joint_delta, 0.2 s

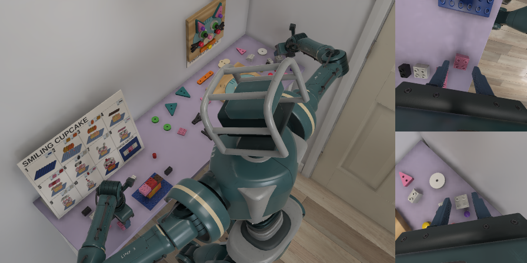R joints 75 90 -104 62 -78 29 4, 388 -764 53, 48 -32 -82, -56 -83 0, 45. L joints 55 77 -74 129 73 -81 -37, 318 302 49, -1 0 -100, -100 0 1, 50. Torso joints 383. Base. Camera -244 543 1322, 39 -44 -81, -74 -67 0

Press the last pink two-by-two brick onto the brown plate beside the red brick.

L481491487487475521481500 B500500500
